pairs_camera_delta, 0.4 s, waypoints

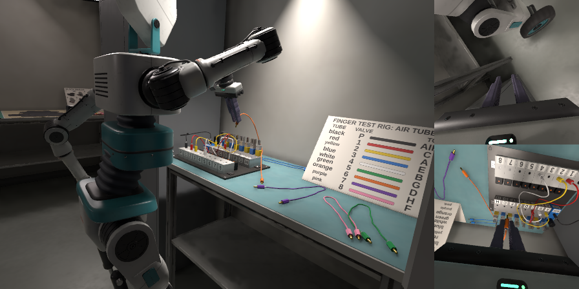R 87 -115 1147, 29 82 49, -67 -19 72, 12. L -504 399 1298, 46 83 31, -86 50 -5, 30. Base. Camera 1207, 5 -98 -21

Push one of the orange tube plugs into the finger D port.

R: position x=-22 y=+35 z=+74 rotation rx=+11.8 ry=-4.7 rz=-12.2 grip=-12 | base forward=+0 left=+0 turn_left=+0.0
